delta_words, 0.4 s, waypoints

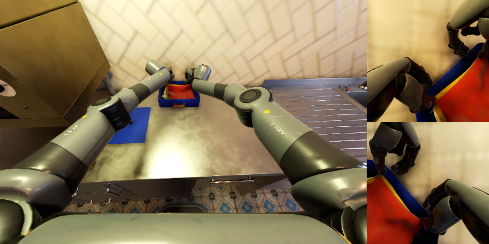R 39 472 734, -5 93 37, -31 -37 88, 23, tips 17 27 123, 25 67 125, 6 66 124, -13 40 66. L -96 468 732, 6 96 27, -18 28 -94, 21, tips 17 -27 123, 25 -67 124, 6 -62 123, -13 -40 67. Base. Head 0 52. Camera 1466, 0 78 62, 100 0 0

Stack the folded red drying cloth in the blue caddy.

R right 31 up 45 near 35 tipnear 3 close 1t500500500i500500500m500501501r500500500 L left 20 up 51 near 38 tipnear 1 ccw 2 open 2t500500500i500500500m500496501r500500500 B500500500
